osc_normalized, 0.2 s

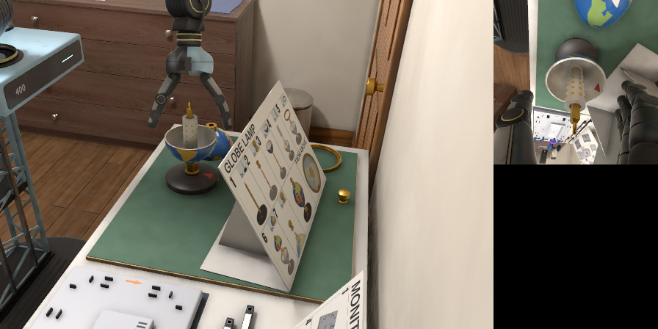R 534 67 190, 9 -33 -94, 96 27 0, 152, tips 0 -91 177, 30 91 178, 0 90 179, -30 91 178. Base. Camera 874 -937 745, -16 82 -54, 98 21 3

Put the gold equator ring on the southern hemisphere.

[0.001, 0.001, 0.049, 0.000, 0.000, 0.000, -1.00, 0.000, -0.005, -0.002, 0.000, 0.000, 0.000, 0.000, 0.000, 0.000, 0.000, 0.000, 0.000, 0.000, 0.000, 0.000]
